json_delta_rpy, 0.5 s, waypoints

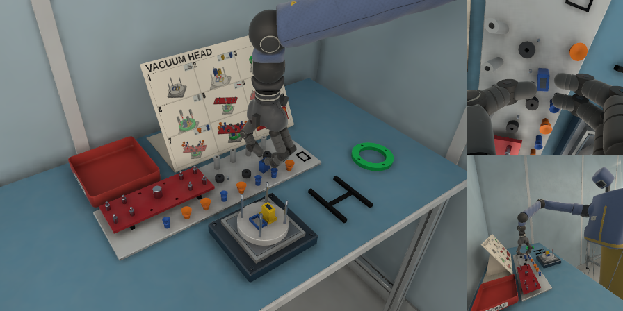R 831 -207 55, -4 -1 -100, -94 -35 4, 21, tips 0 -22 159, 15 21 160, -15 21 160. Base. Camera 101 261 755, 70 -35 -63, -45 -89 0

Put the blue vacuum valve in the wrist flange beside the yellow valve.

{"arm": {"position": {"x": -0.1, "y": -1.7, "z": -12.7}, "thumb": {"thumb_x": 0.0, "thumb_y": 0.1, "thumb_z": 0.3}, "index": {"index_x": 0.0, "index_y": -0.4, "index_z": -0.1}, "middle": {"middle_x": 0.0, "middle_y": -0.4, "middle_z": -0.1}}, "base": {"forward": -0.1, "left": 0.2, "turn_left": 0.0}}
